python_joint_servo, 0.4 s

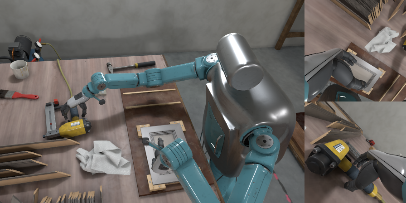R joints 77 17 -34 51 34 -57 6, 785 -224 830, 17 3 -98, 97 15 17, 66, tips 15 7 125, 21 87 126, 4 87 126. L joints 86 51 -41 113 106 -102 140, 465 158 1014, -14 -89 -44, -19 -41 89, 68, tips 15 -5 124, 21 -88 125, 4 -88 125. Torso joints 178. Base. Camera 645 662 1784, -19 -69 -70, -98 19 8
right.servo_j([1.343, 0.292, -0.597, 0.896, 0.601, -0.993, 0.109])
right.gripper.move(0.066)
right.move_thumb(0.015, 0.007, 0.125)
right.move_index(0.021, 0.087, 0.126)
right.move_middle(0.004, 0.087, 0.126)
left.servo_j([1.493, 0.891, -0.715, 1.965, 1.854, -1.779, 2.436])
left.gripper.move(0.068)
left.move_thumb(0.015, -0.005, 0.124)
left.move_index(0.021, -0.088, 0.125)
left.move_middle(0.004, -0.088, 0.125)
torso.move(0.178)
base.move(0.000, 0.000, 0.000)

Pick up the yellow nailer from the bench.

right.servo_j([1.330, 0.284, -0.598, 0.871, 0.598, -0.960, 0.100])
right.move_middle(0.004, 0.088, 0.126)
left.servo_j([1.493, 0.889, -0.716, 1.961, 1.852, -1.779, 2.435])
left.move_index(0.021, -0.087, 0.125)
left.move_middle(0.004, -0.087, 0.125)
